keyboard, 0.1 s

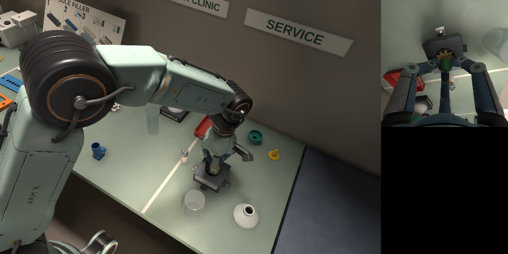R 123 625 420, 0 100 1, -96 0 -29, 21, tips 0 -18 146, 19 10 146, -13 9 145. Base. Camera 1526, 6 75 66, 100 -8 0

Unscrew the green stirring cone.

> x14 thumb 0 -9 5 index 12 8 7 middle -6 2 3
